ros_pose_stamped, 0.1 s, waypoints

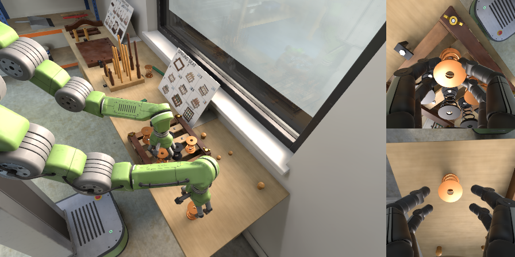R 497 -417 116, 0 0 -100, -1 100 0, 68, tips 18 -42 146, 18 42 147, -18 42 147, -18 -42 146. L 492 -151 116, 0 0 -100, -71 70 0, 27, tips 19 20 146, 18 -23 145, -18 -23 146, -18 21 145. Base. Camera 258 -636 911, 42 51 -75, 84 -54 9
right_pose: {position: {x: 0.4967, y: -0.4171, z: 0.1155}, orientation: {x: 0.004, y: -1.000, z: -0.002, w: 0.001}}
right_gripper: {position: 0.0680}
right_thumb: {thumb_x: 0.0181, thumb_y: -0.0417, thumb_z: 0.1460}
right_index: {index_x: 0.0184, index_y: 0.0424, index_z: 0.1471}
right_middle: {middle_x: -0.0184, middle_y: 0.0422, middle_z: 0.1467}
right_ring: {ring_x: -0.0184, ring_y: -0.0415, ring_z: 0.1462}
left_pose: {position: {x: 0.4922, y: -0.1510, z: 0.1157}, orientation: {x: 0.386, y: -0.922, z: 0.001, w: 0.001}}
left_gripper: {position: 0.0267}
left_thumb: {thumb_x: 0.0188, thumb_y: 0.0196, thumb_z: 0.1458}
left_index: {index_x: 0.0184, index_y: -0.0232, index_z: 0.1455}
left_middle: {middle_x: -0.0184, middle_y: -0.0226, middle_z: 0.1459}
left_ring: {ring_x: -0.0184, ring_y: 0.0210, ring_z: 0.1452}
base: {forward: 0.0000, left: 0.0000, turn_left: 0.000}

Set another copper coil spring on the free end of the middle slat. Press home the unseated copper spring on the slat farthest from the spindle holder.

right_pose: {position: {x: 0.4967, y: -0.4181, z: 0.1160}, orientation: {x: 0.003, y: -1.000, z: -0.001, w: -0.001}}
right_gripper: {position: 0.0683}
right_thumb: {thumb_x: 0.0185, thumb_y: -0.0406, thumb_z: 0.1460}
right_index: {index_x: 0.0184, index_y: 0.0429, index_z: 0.1471}
right_middle: {middle_x: -0.0184, middle_y: 0.0423, middle_z: 0.1466}
right_ring: {ring_x: -0.0184, ring_y: -0.0418, ring_z: 0.1462}
left_pose: {position: {x: 0.4921, y: -0.1511, z: 0.1106}, orientation: {x: 0.387, y: -0.922, z: 0.002, w: 0.000}}
left_gripper: {position: 0.0129}
left_thumb: {thumb_x: 0.0180, thumb_y: -0.0071, thumb_z: 0.1330}
left_index: {index_x: 0.0184, index_y: 0.0142, index_z: 0.1270}
left_middle: {middle_x: -0.0184, middle_y: 0.0158, middle_z: 0.1265}
left_ring: {ring_x: -0.0184, ring_y: -0.0142, ring_z: 0.1269}
base: {forward: -0.0002, left: -0.0003, turn_left: 0.000}
